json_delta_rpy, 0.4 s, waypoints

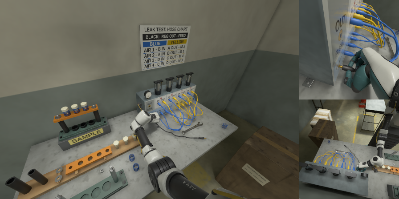R 658 -289 880, 47 -1 -88, 8 -99 6, 3, tips 17 34 106, 18 57 109, 6 45 62, -10 44 56, -22 42 51. Base. Head -22 33. Camera 83 -37 1500, 77 -31 -56, -38 -93 1

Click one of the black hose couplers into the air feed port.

{"arm": {"position": {"x": 4.6, "y": 2.7, "z": 2.8}, "rotation": {"roll": 0.4, "pitch": -1.7, "yaw": 0.0}, "grip": 0.00, "thumb": {"thumb_x": 4.9, "thumb_y": 26.0, "thumb_z": -17.0}, "index": {"index_x": 6.0, "index_y": -24.5, "index_z": -19.5}, "middle": {"middle_x": 0.0, "middle_y": 0.0, "middle_z": -0.3}, "ring": {"ring_x": -0.2, "ring_y": 0.2, "ring_z": -0.7}, "little": {"little_x": 0.4, "little_y": 0.0, "little_z": 0.1}}, "base": {"forward": 0.1, "left": 0.1, "turn_left": 0.0}}
